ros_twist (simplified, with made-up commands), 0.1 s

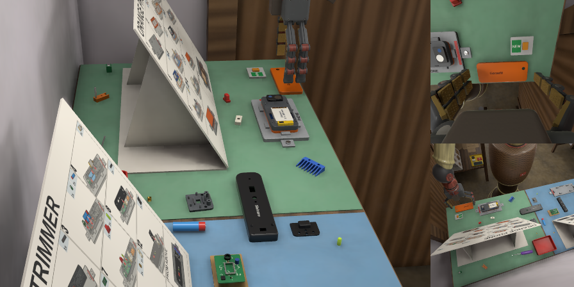R 270 -544 836, 0 0 -100, -22 -98 0, 131. Base. Camera 839 571 1418, -29 -80 -53, -94 33 2

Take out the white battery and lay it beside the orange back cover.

twist: {linear: {x: 0.048, y: 0.096, z: 0.093}, angular: {x: 0.00, y: 0.00, z: 0.92}}
gripper: {position: 0.091}
cmd_vel: {linear: {x: 0.000, y: 0.000}, angular: {z: 0.00}}
